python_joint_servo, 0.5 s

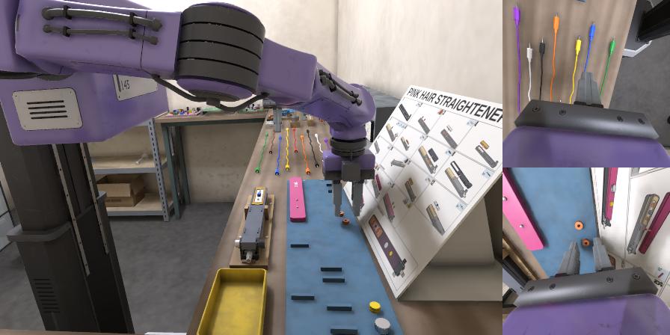R joints 83 13 74 70 64 85 -55, 548 -32 38, 0 0 -100, 100 -2 0, 28. L joints 97 94 70 107 80 88 -108, 403 415 121, -1 -34 -94, -100 2 0, 0. Torso joints 784. Base. Camera 423 -661 348, -10 94 -32, 99 9 -7
right.servo_j([1.442, 0.233, 1.298, 1.228, 1.121, 1.477, -0.963])
right.gripper.move(0.028)
left.servo_j([1.692, 1.633, 1.223, 1.872, 1.398, 1.536, -1.880])
left.gripper.move(0.000)
torso.move(0.784)
base.move(0.000, 0.000, 0.000)

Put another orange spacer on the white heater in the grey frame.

right.servo_j([1.408, 0.226, 1.289, 1.206, 1.113, 1.444, -0.956])
